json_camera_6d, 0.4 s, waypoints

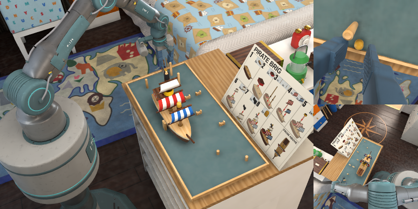R 29 -194 1681, 10 69 71, -91 35 -21, 28. Base. Camera 1152, -10 -69 -72
{"arm": {"position": [0.029, -0.194, 1.681], "rotation": [0.394, 0.631, -0.668, -0.913, 0.352, -0.206], "gripper": 0.028}, "base": [0.000, 0.000, 0.000]}

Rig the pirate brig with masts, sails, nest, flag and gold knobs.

{"arm": {"position": [0.037, -0.162, 1.713], "rotation": [0.394, 0.635, -0.665, -0.913, 0.351, -0.207], "gripper": 0.028}, "base": [0.000, 0.000, 0.000]}
